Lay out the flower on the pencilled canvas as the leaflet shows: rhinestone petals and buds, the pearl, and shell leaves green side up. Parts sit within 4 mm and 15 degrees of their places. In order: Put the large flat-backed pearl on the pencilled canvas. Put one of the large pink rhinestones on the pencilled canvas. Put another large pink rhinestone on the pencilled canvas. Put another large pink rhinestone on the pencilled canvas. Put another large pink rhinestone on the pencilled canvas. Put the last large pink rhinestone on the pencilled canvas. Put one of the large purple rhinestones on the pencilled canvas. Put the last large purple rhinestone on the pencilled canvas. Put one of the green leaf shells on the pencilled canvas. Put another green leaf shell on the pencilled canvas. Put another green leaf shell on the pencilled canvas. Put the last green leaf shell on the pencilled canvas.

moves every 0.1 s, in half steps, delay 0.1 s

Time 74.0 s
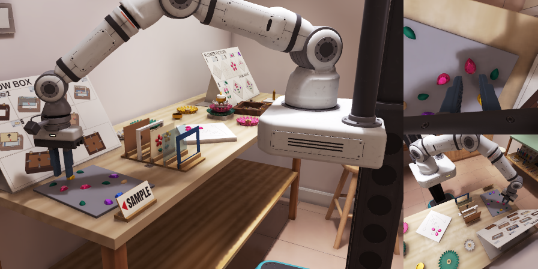C518 R404602475500600500402500520023e480493493

hold
hold
hold
R501518498500498500500
R500534497500496500500
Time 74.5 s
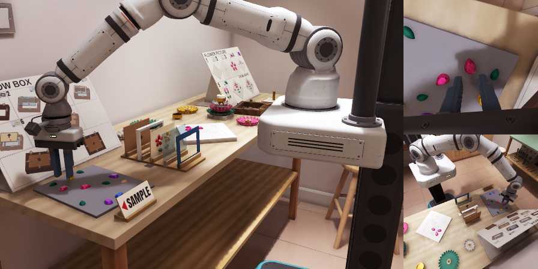C518 R404604475500600500402500519023e480493493

R500542497
R500532497500498500500
R501520498
R500512500
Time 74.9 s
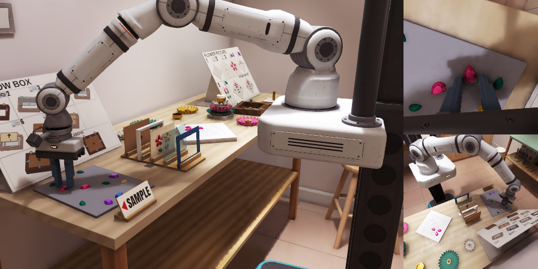C518 R404610475500600500402500518023e478498492

hold
hold
R500502500500500500497
hold
R500502500500500500497
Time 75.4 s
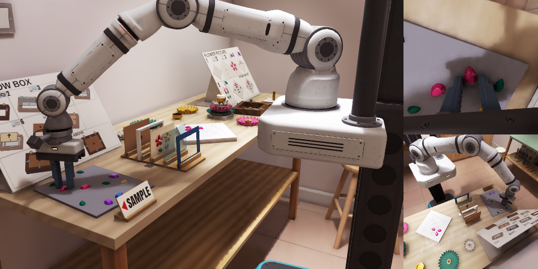C518 R404610475500600500402500518020e478498492

R500502500500500500497
hold
R502502501500500500497
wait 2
R502484501
R502462501
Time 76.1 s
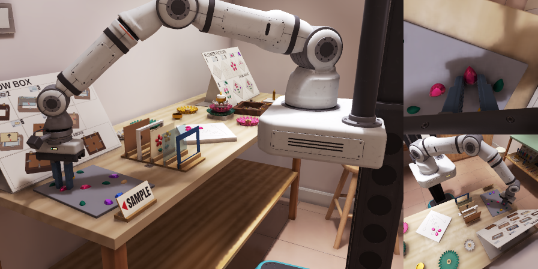C518 R404609475500600500402500517019e478498492

R502430504
R507410510
R517398528
R528400546501502498500
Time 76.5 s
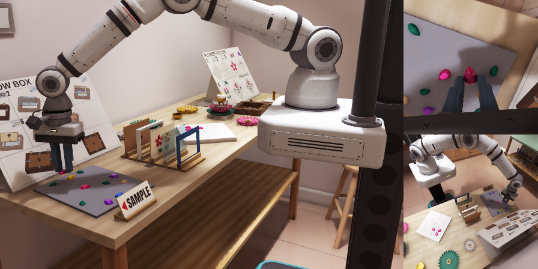C518 R405593477499600500402499517019e482485494

R543418570
R553440585
R561466599498502499500
R564484601
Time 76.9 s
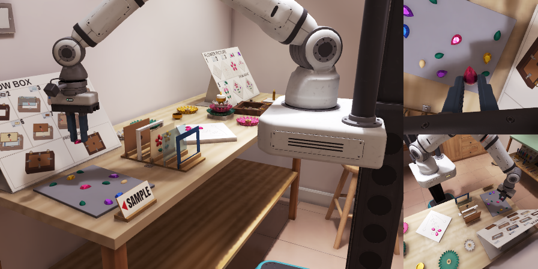C518 R417580496500600500402500519019e490468503

R567496603
R565498604
R566498605503502500500
R566500605
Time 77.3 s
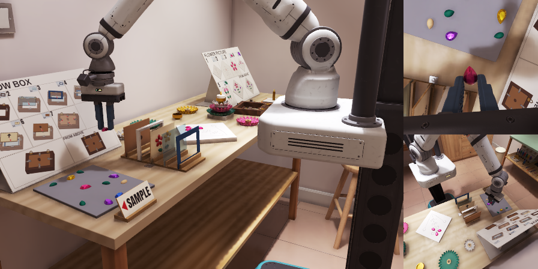C518 R430580516500600500402500520019e497458514

R565500604500502500500
R565500604
R565498604500502500500
R566498602501502498500
